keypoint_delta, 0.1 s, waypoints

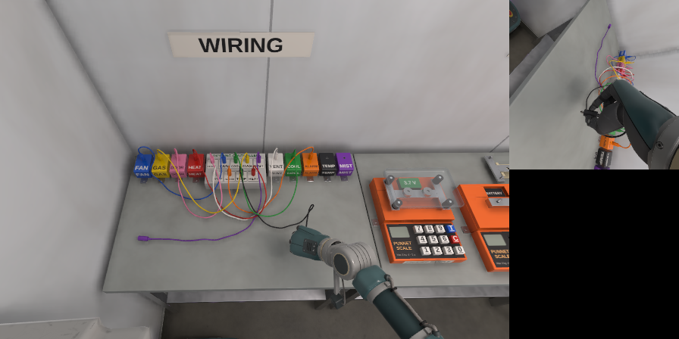R 152 819 283, 19 85 48, -97 9 21, 5, tips 15 30 124, 16 55 126, 6 45 63, -10 43 56, -22 42 51. Base. Camera 910, 1 84 54, 100 -1 0

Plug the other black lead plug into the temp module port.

R527513493502484522510487515t501513496i502487495m500500500r500500500l501499501 B500500500
